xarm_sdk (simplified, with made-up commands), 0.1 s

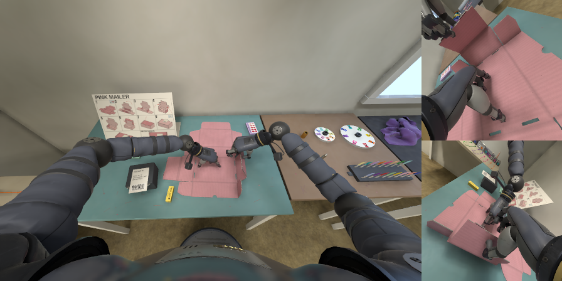R 473 -108 927, 0 17 -99, -1 98 17, 29, tips 16 16 107, 16 77 108, 6 44 74, -10 40 66, -22 39 60. L 485 19 813, 1 -2 -100, -5 100 -2, 70, tips 14 13 122, 14 -100 125, 6 -44 73, -10 -40 65, -22 -39 59. Base. Head 2 52. Camera 123 4 1498, 62 2 -79, 3 -100 0
right.set_servo_cartesian([473.1, -107.7, 927.1, 170.1, 0.0, -179.2])
right.set_gripper_position(259)
right.move_thumb(16.1, 16.3, 106.8)
right.move_index(16.1, 77.5, 107.5)
right.move_middle(6.0, 43.5, 74.3)
right.move_ring(-10.1, 40.4, 66.2)
right.move_little(-21.8, 39.0, 59.9)
left.set_servo_cartesian([484.6, 19.1, 813.3, -179.1, 0.7, -177.2])
left.set_gripper_position(620)
left.move_thumb(13.7, 13.1, 122.5)
left.move_index(14.3, -99.9, 125.5)
left.move_middle(6.0, -43.9, 73.2)
left.move_ring(-9.6, -40.5, 64.8)
left.move_little(-21.6, -39.3, 58.7)
base.move(0.0, 0.0, 0.0)
head.move(1.9, 51.9)

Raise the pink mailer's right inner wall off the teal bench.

right.set_servo_cartesian([475.3, -140.6, 924.9, 170.0, -0.2, -179.1])
right.set_gripper_position(255)
right.move_thumb(16.2, 16.3, 106.4)
right.move_index(16.0, 77.6, 107.6)
right.move_middle(6.0, 43.5, 73.6)
right.move_ring(-10.2, 40.2, 65.5)
right.move_little(-21.5, 39.1, 60.0)
left.set_servo_cartesian([482.7, 19.2, 804.4, -179.8, 0.3, -177.4])
left.set_gripper_position(593)
left.move_thumb(15.1, 8.4, 124.4)
left.move_index(15.3, -102.2, 125.1)
left.move_middle(6.0, -43.9, 73.3)
left.move_ring(-9.6, -40.6, 64.6)
left.move_little(-21.4, -39.3, 58.8)
head.move(1.8, 51.9)
